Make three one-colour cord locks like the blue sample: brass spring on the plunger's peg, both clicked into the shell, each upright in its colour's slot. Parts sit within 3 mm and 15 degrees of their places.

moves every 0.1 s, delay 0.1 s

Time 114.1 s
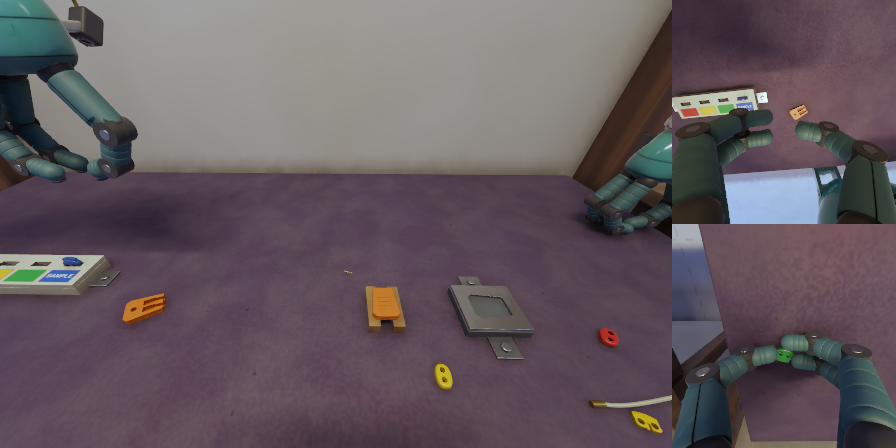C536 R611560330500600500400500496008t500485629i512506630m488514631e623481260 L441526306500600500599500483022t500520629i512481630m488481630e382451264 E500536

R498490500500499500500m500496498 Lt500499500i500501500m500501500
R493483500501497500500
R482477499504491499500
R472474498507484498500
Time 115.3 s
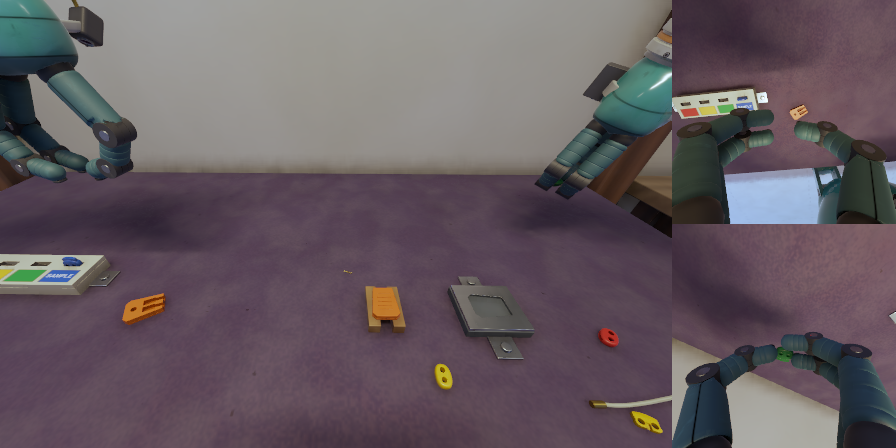C536 R572539327490596526426510434008t500485629i512506630m488515631e627473256 L441526306500600500599500483019t500519629i512482630m488482630e382451264 E500536

R450492496508475506500e493504508
R450492497508475507500e492505510
R449492497508475508500
R449495497506476508500 L502500501500500499500
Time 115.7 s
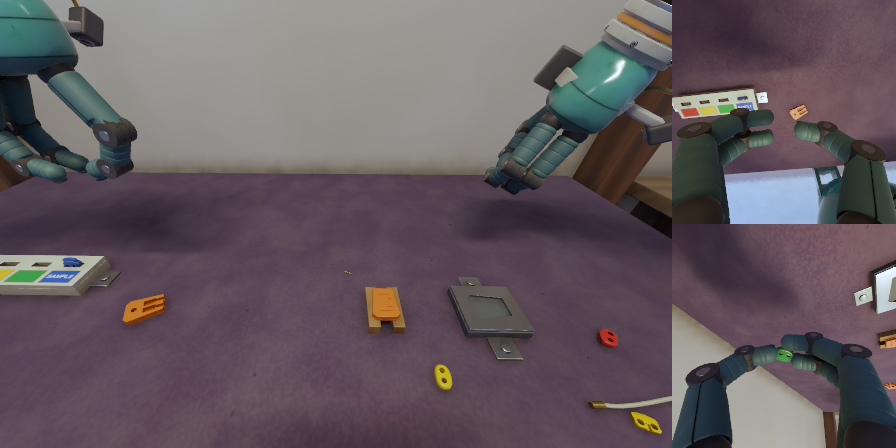C536 R549535325471590531454516412008t500485629i512506630m488515631e624476260 L441526306500600500599500483019t500519629i512482630m488482630e382451264 E500536

R449493498506476509500 L511492505500499496500
R450495497505477509500 L521488510500498491500
R449496497504477509500 L529486514500496484500
R449496498503478509500 L531487515499495479500
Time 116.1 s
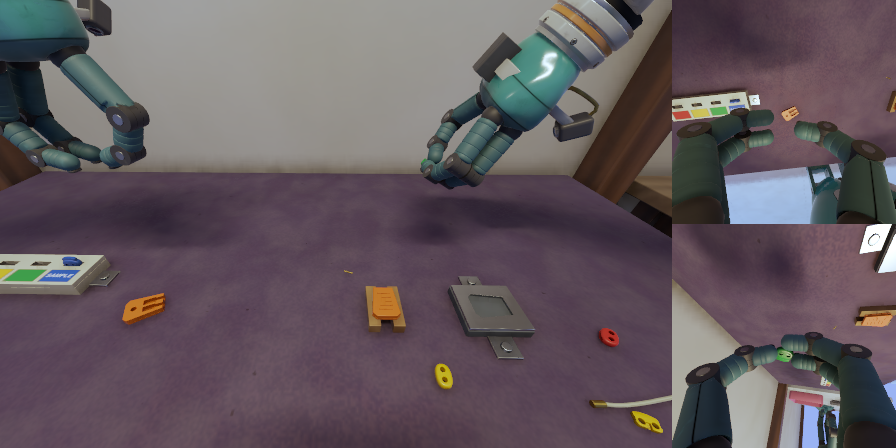C536 R527532324450583524485520403008t500485629i512506630m488515631e617482267 L446523308507600500599493485019t500519629i512482630m488482630e383451265 E500536

R449496498502480508500 L530490515498495476500
R448496497502481508500 L530493515498495475500
R449497497502483507500 L531497514498495476500
R453498498501486506500 L532500513498495476500
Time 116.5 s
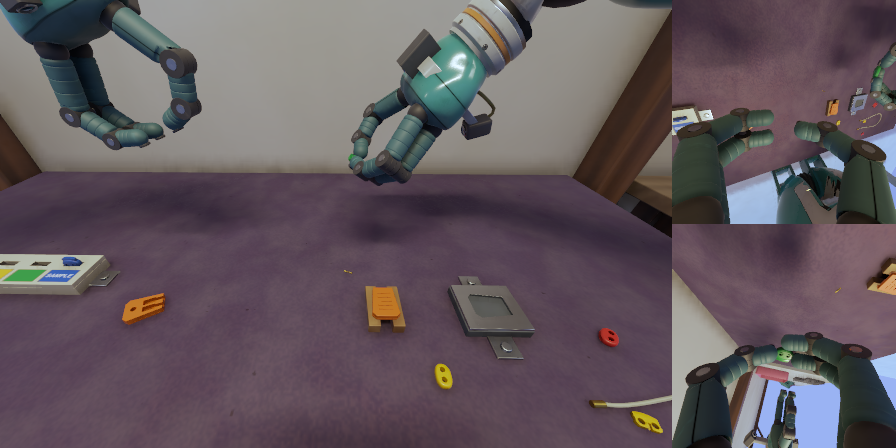C536 R504531322435575509513523404008t500485629i512506630m488515631e604488275 L460519315539592500592461492019t500519629i512482630m488482630e382456265 E500536

R461499498500491504500 L535506513498495477500e505524506
R471500498500495502500 L536512511497496480500
R485500499 L530515506498498487500
L521515502499499494500
